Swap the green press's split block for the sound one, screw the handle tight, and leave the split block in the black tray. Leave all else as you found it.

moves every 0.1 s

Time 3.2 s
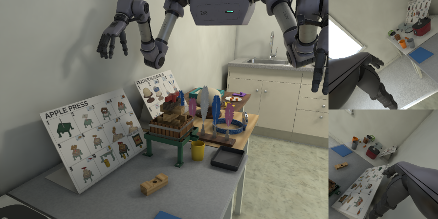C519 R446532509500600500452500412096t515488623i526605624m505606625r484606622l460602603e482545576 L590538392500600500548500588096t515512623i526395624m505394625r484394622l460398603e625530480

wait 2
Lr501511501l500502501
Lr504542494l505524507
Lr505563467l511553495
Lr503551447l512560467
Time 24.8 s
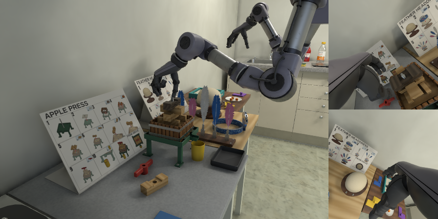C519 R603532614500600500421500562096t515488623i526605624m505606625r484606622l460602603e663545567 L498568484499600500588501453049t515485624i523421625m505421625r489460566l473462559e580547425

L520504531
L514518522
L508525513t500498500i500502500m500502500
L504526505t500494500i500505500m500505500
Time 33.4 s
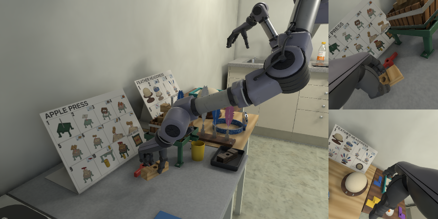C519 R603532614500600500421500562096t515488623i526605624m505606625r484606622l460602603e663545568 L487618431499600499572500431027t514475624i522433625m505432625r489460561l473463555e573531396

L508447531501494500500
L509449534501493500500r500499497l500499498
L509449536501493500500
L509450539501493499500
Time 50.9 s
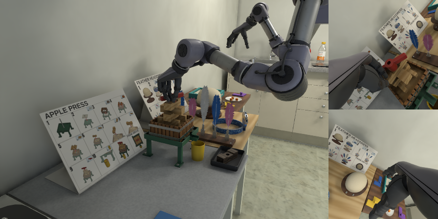C519 R603532614500600500421500562096t515488623i526605624m505606625r484606622l460602603e663545567 L500573480500600500566500425003t515463625i521444626m505446624r489460566l473463559e577541411

L475500523t500499500
L484499526m500497501
L493500525i500494501m500499500
L500501524i501491502m500501500
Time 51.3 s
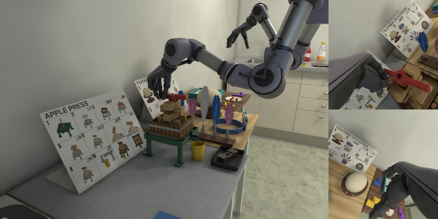C519 R603532614500600500421500562096t515488623i526605624m505606625r484606622l460602603e663545567 L492573489500600500566500425001t515463625i520453622m505443625r489460566l473463559e572545427

L504501523i501487504m500501500
L506501521i501484505
L509501520i502481506
L510501518i502479506
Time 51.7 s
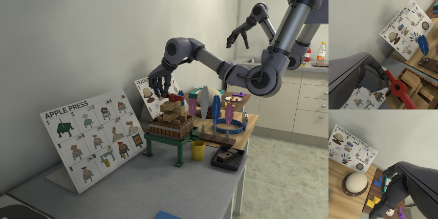C519 R602533613500600500421500562096t515488623i526605624m505606625r484606622l460602603e663545567 L493573495499600499566500425001t515464625i520454621m505444625r489460566l473463559e574548436

L510501516i502477506
L510501515i502475507
Li502474507
Li502472507
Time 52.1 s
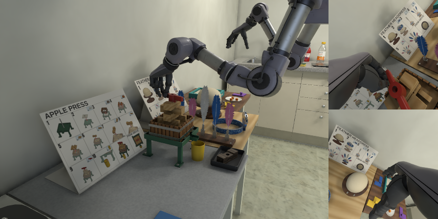C519 R602533613500600499421500562096t515488623i526605624m505606625r484606622l460602603e663545567 L494573496499600498567499425001t515464625i521452622m505444625r489460566l473463559e576548438

Li503471507
Li503469506
L508502515i503467506
L503500509i503466506
L498496502i503464506
L498486501i503469504
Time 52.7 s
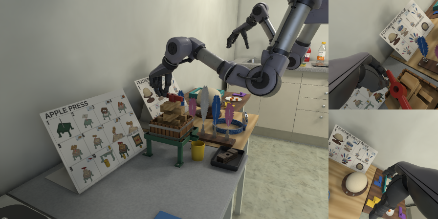C519 R603532614500600500421500562096t515488623i526605624m505606625r484606622l460602603e663545567 L493572496500600500566500425009t515463625i522434628m505444625r489460566l473463559e574547436

L502475501t500501500i502480501m500499500
L511465492t500505500i499511499m500495500
L521458484t500508500i498517497m500492500
L530458478t500511500i499513497m500490500
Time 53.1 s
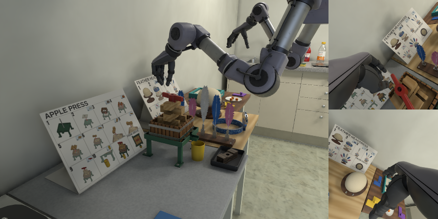C519 R603532614500600500421500562096t515488623i526605624m505606625r484606622l460602603e663545568 L498557493499600500566501425018t515467625i523428628m505439625r489460566l473463559e571545430

L535461475t500511500i500501498m500489500
L532470477t500511500i501493499m500489500
L524480484t500511500i501491500m500489500
L514490492t500512500i501490500m500489500
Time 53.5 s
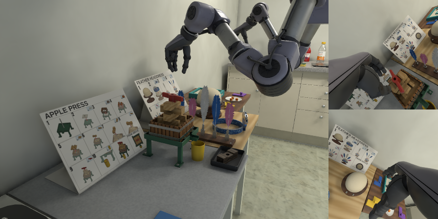C519 R603532614500600500421500562096t515488623i526605624m505606625r484606622l460602603e663545568 L511544484499600500566501425039t515480625i523425625m505426625r489460566l473463559e569537409

Lt500512500i501489500m500489500
L501500500t500512500i501489500m500489500
Li501492500m500492500
hold
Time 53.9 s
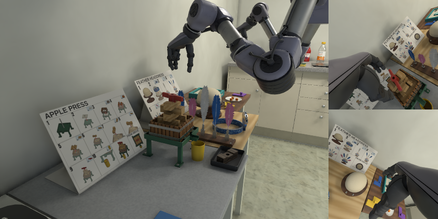C519 R603532614500600500421500562096t515488623i526605624m505606625r484606622l460602603e663545567 L512543483500600500566500425067t515494625i524412626m505412625r489460566l473463559e568535406

hold
hold
hold
hold
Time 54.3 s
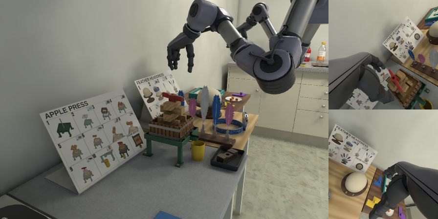C519 R603532614500600500421500562096t515488623i526605624m505606625r484606622l460602603e663545567 L512543483500600500566500425070t515496625i524411626m505411625r489460566l473463559e568535406

hold
hold
hold
hold
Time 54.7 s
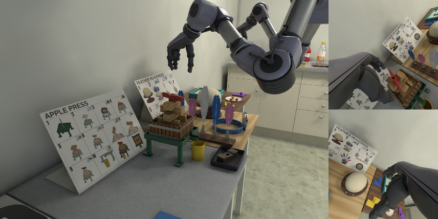C519 R603532614500600500421500562096t515488623i526605624m505606625r484606622l460602603e663545567 L512543483500600500566500425070t515496625i524411626m505411625r489460566l473463559e568535406

done
